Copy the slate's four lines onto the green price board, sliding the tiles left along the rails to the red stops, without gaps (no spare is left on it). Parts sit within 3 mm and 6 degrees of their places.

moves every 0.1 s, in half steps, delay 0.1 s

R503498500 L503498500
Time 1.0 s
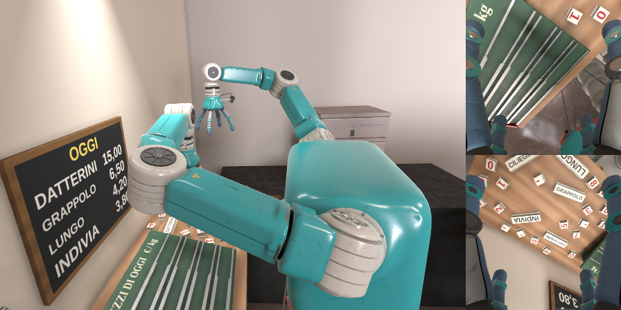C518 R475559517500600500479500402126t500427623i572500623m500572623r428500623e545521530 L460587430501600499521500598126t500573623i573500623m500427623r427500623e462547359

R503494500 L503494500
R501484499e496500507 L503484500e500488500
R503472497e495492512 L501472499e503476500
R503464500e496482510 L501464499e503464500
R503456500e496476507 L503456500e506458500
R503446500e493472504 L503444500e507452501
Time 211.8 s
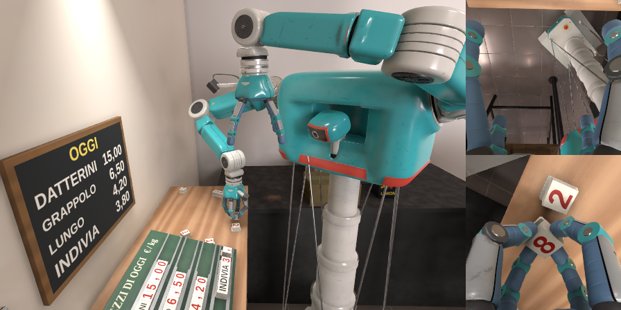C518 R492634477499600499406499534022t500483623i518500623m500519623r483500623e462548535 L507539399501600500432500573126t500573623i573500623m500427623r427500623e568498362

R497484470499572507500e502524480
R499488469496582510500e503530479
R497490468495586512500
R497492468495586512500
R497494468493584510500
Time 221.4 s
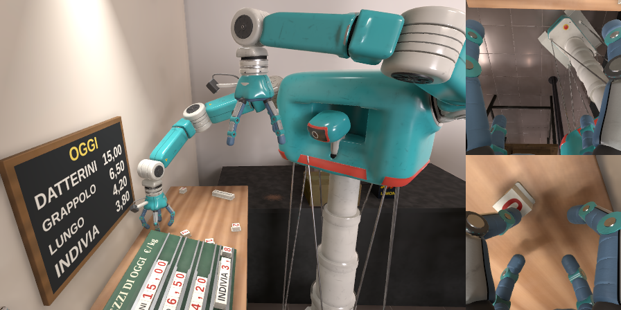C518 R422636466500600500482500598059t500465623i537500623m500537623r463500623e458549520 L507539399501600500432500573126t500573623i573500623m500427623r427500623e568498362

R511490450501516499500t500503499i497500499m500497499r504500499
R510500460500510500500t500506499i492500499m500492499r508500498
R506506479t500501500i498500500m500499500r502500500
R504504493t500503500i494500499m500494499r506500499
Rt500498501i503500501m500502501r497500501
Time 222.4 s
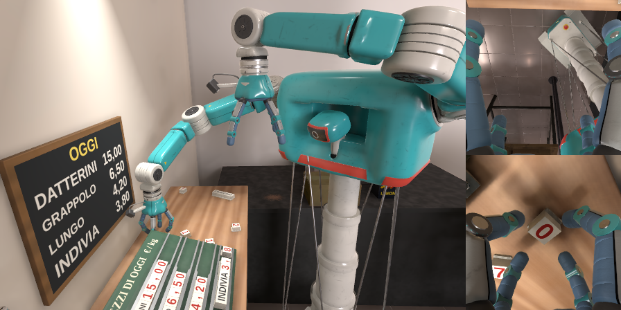C518 R424635456500600500492500600050t500468623i532500623m500532623r468500623e458551512 L507539398501600500432500573126t500573623i573500623m500427623r427500623e568498362

R503526503t500512500i488500500m500489500r511500500
R501522501t500506500i489500500m500489500r511500500
R500512503t500505500i495500500m500495500r505500500
Rt500501500i499500500m500499500r501500500
R503502503t500504498i494500497m500495497r505500497
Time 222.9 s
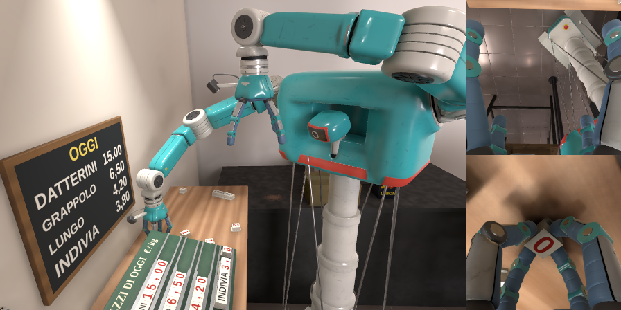C518 R424641456500600500492500600023t500482624i518500624m500519624r481500624e460554510 L507539398501600500432500573126t500573623i573500623m500427623r427500623e568498362

Rt500508496i489500494m500490495r510500495
Rt500510495i486500493m500486493r514500493
Rm500487494r513500494
hold
Rt500508496
R503498503
R504486501
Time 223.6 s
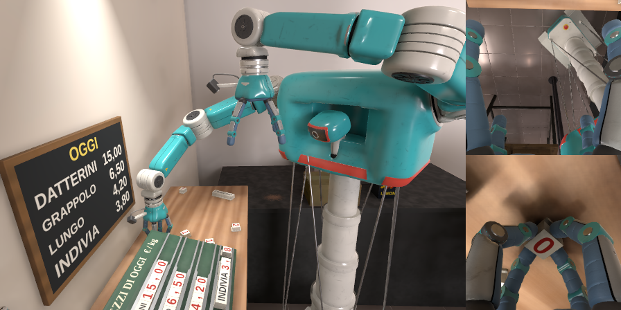C518 R424641456500600500492500600021t500483623i518500623m500518623r482500622e460554510 L507539398501600500432500573126t500573623i573500623m500427623r427500623e568498362

R511472502501500501500
R535454500
R566448499500502503500
R590456497500504508500
R605470496501504514500
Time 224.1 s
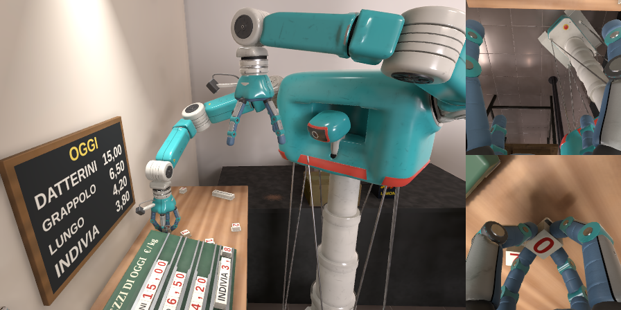C518 R434632456498600501493499600021t500483623i518500623m500518623r482500622e458549516 L507539398501600500432500573126t500573623i573500623m500427623r427500623e568498362

R612484494501506517500
R614492492499508518500
R613498487498508520500
R613502485499508521500e507536460
R611506478501508520500
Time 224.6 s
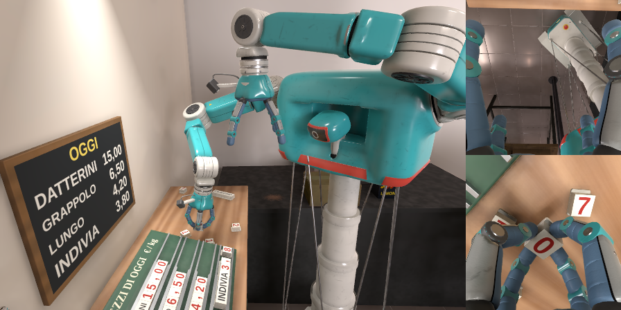C518 R464630453479598501499499600021t500483623i518500623m500518623r482500622e458549519 L507539399501600500432500573126t500573623i573500623m500427623r427500623e568498362

R604510468499508518500
R585514462499508516500
R564512458499506513500
R537508463500504508500
R515504473
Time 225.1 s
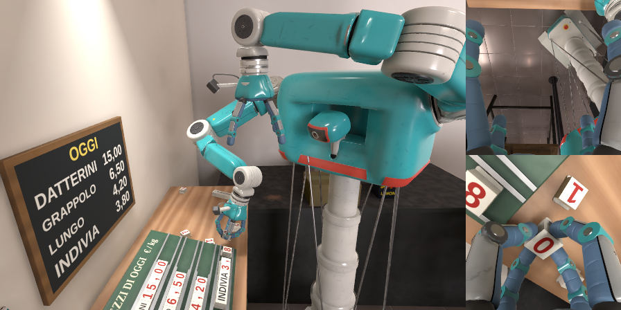C518 R486633443465594502505499600021t500483623i518500623m500518623r482500622e464563501 L507539398501600500432500573126t500573623i573500623m500427623r427500623e568499362

R504502487
hold
R501498501
hold
R501498499499500501500
R500500492
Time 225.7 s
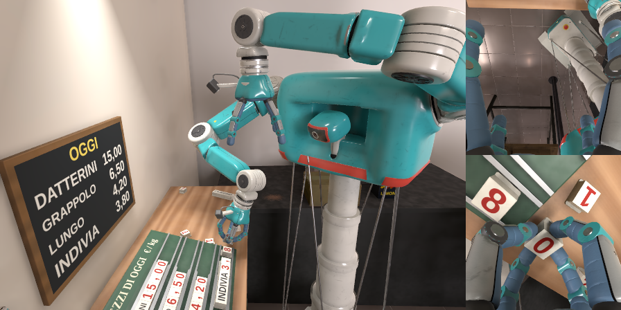C518 R487634441464593503506499600021t500483623i518500623m500518623r482500622e466565497 L507539398501600500432500573126t500573623i573500623m500427623r427500623e568499362

R498504485
R496506475
R497506470
R499502469
R499502466
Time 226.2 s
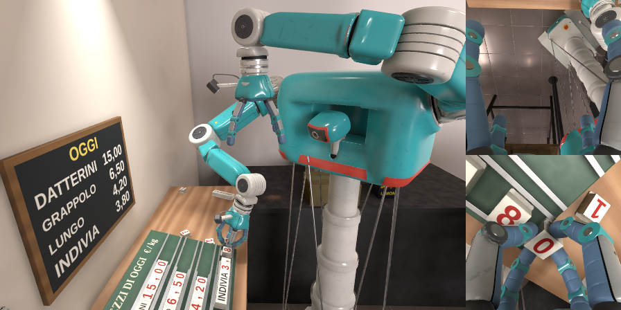C518 R486636436464593502506500600021t500484623i517500623m500518623r482500622e467566493 L507539398501600500432500573126t500573623i573500623m500427623r427500623e568499362

R500502465498500496500
R499502469498500490500
R496502475499500486500
R496502480499500486500
R497500489498500490500
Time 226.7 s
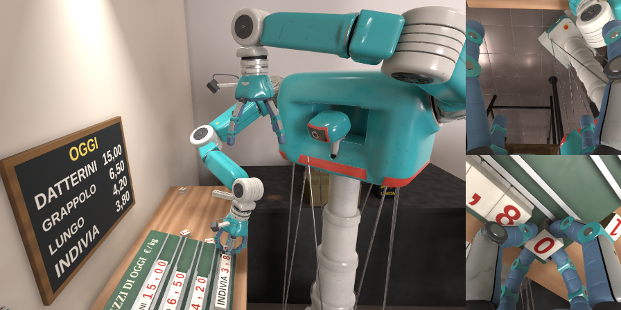C518 R486636427469595502506500600021t500484622i518500623m500518623r482500622e469566488 L507539399501600500432500573126t500573623i573500623m500427623r427500623e568499362

hold
R500500500500500500500
hold
Rt500506497i490500495m500491496r509500496
R499500504t500502499i497500499m500497499r503500499
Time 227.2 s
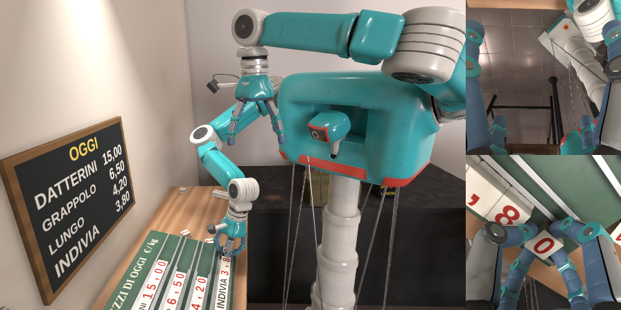C518 R485636426473596502506500600021t500484622i518500623m500518623r482500622e469566487 L507539399501600500432500573126t500573623i573500623m500427623r427500623e568499362

R499500507t500499500i501500500m500501500r499500500
R500500508t500498500i502500500m500502500r498500500
R500500511499500501500t500497500i503500500m500503500r497500500
R502498513486496501500t500496500i504500500m500504500r496500500
R502494513472492501500t500493500i508500500m500506500r492500500
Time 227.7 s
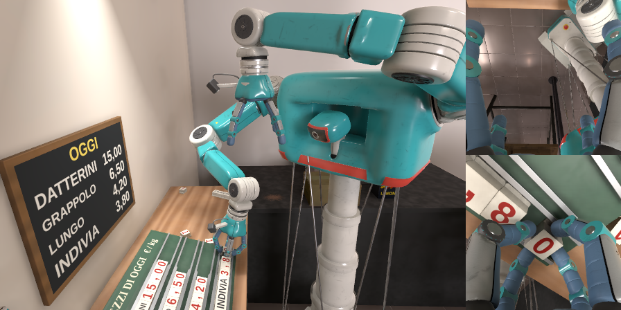C518 R485636427473596499505502600027t500481623i519500623m500521623r479500622e468566489 L507539398501600500432500573126t500573623i573500623m500427623r427500623e568499362

R503490508466490501500i509500500
R504488501465490503500i506500500r496500500
R505488488465490503500i502500501r499500501
R503488479466490501500
R500492467479494499500t500499500
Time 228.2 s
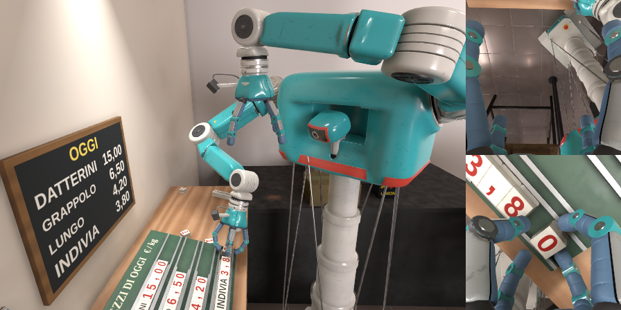C518 R486634425473590467496533594038t500474623i528500623m500526623r473500623e466566503 L507539398501600500432500573126t500573623i573500623m500427623r427500623e568499362

R500496456i499500500
R499498445
R496498439
R498498438
R498496438m500500501
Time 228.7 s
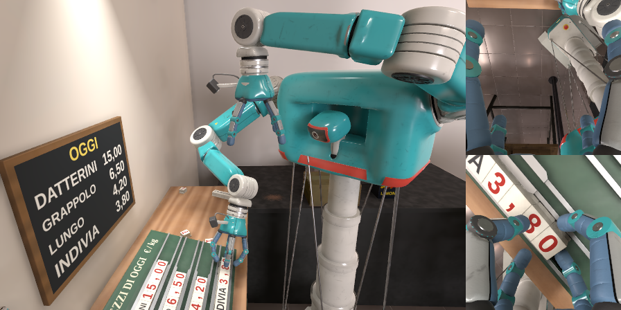C518 R485634411474588461494539592040t500473623i527500623m500527623r473500623e468568496 L507539398501600500432500573126t500573623i573500623m500427623r427500623e568499362

R498496438e515494443
R498498438499500501500
R498498443
R498498449
R498496458
